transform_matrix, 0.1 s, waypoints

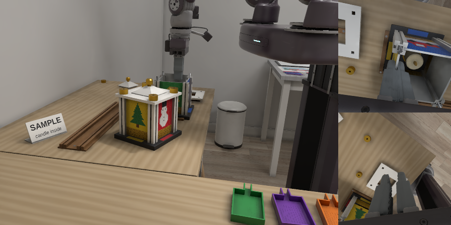R 303 -344 219, 0 0 -100, -86 -50 0, 13. L 349 -86 115, 0 0 -100, 25 97 0, 2. Base. Camera 452 899 314, -7 -95 -32, -100 7 3
right matrix: 0.502 -0.865 0.003 0.303 -0.865 -0.502 0.000 -0.344 0.001 -0.002 -1.000 0.219; gripper: 0.013
left matrix: -0.969 0.248 0.004 0.349 0.248 0.969 0.001 -0.086 -0.003 0.001 -1.000 0.115; gripper: 0.002
base: 0.000 0.000 0.000

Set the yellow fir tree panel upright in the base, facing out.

right matrix: 0.509 -0.861 0.003 0.302 -0.861 -0.509 -0.002 -0.344 0.003 -0.002 -1.000 0.220
left matrix: -0.966 0.259 0.011 0.349 0.259 0.966 -0.006 -0.086 -0.012 -0.003 -1.000 0.109; gripper: 0.000
